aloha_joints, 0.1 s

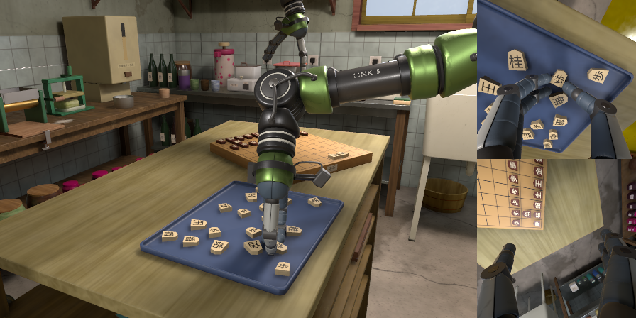R joints -1 56 30 5 -110 7, 744 -199 250, 27 0 -96, 96 -11 26, 126, tips 0 -75 146, 12 74 147, -12 74 147. L joints 23 -1 79 -40 -83 -79, 385 427 20, 1 1 -100, -46 89 0, 16, tips 0 18 145, 12 -16 146, -12 -15 146. Torso joints 805. Base. Camera 81 911 349, 58 -75 -31, -79 -61 -1
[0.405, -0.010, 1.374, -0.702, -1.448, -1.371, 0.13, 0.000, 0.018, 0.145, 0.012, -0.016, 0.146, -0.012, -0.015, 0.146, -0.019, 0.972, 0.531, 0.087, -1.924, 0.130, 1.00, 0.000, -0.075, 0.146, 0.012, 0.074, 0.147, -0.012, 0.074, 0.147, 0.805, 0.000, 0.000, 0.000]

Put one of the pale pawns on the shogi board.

[0.406, -0.011, 1.382, -0.697, -1.457, -1.377, 0.08, 0.000, 0.015, 0.144, 0.012, -0.014, 0.145, -0.012, -0.013, 0.146, -0.019, 0.973, 0.530, 0.087, -1.924, 0.130, 1.00, 0.000, -0.075, 0.146, 0.012, 0.074, 0.147, -0.012, 0.074, 0.147, 0.805, 0.000, 0.000, 0.000]
